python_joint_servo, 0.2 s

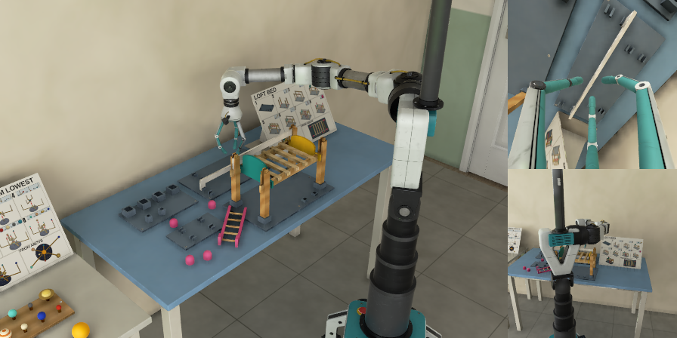R joints 80 39 -82 50 -98 86 -139, 685 -326 117, -1 0 -100, 86 -51 -1, 44, tips 0 -28 199, 24 14 200, -25 14 200. Torso joints 379. Base. Camera 93 1671 1296, 21 -83 -52, -97 -25 0
arm.servo_j([1.403, 0.682, -1.423, 0.868, -1.702, 1.498, -2.430])
arm.gripper.move(0.044)
arm.move_thumb(0.000, -0.028, 0.199)
arm.move_index(0.024, 0.014, 0.200)
arm.move_middle(-0.025, 0.014, 0.200)
torso.move(0.379)
base.move(0.000, 0.000, 0.000)

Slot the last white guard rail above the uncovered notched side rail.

arm.servo_j([1.354, 0.655, -1.427, 0.809, -1.713, 1.430, -2.460])
arm.gripper.move(0.043)
